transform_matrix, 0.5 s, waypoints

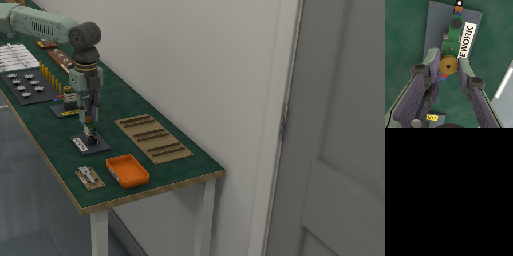R 645 -70 97, 0 0 -100, -99 -11 0, 22. Camera -10 -1458 867, 53 71 -47, 82 -58 6
matrix: 0.114 -0.993 0.001 0.645 -0.993 -0.114 -0.002 -0.070 0.002 0.000 -1.000 0.097; gripper: 0.022

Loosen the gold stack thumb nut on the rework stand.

matrix: -0.285 -0.958 0.000 0.645 -0.958 0.285 -0.002 -0.070 0.002 0.000 -1.000 0.097; gripper: 0.032
